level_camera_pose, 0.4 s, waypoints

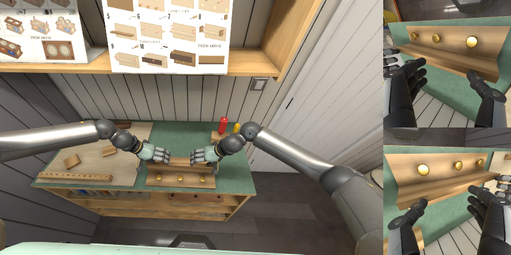R 48 640 356, -49 86 13, -87 -49 -3, 82, tips 0 -50 145, 23 49 146, 0 50 147, -23 50 147. L -161 640 365, 50 86 9, -87 49 11, 82, tips 0 50 145, 23 -50 147, 0 -50 147, -23 -49 146. Base. Head 2 47. Camera 1642, 0 73 68, 100 0 0
R512660339451586513413451497082t500500500i500500500m500500500r500500500 L460660341550586509413549511082t500500500i500500500m500500500r500500500 B500500500 E500500

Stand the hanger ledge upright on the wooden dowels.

R512665339450586512414450497086t500496500m500499500 L460665341551586508414550511086t500504500 E499500
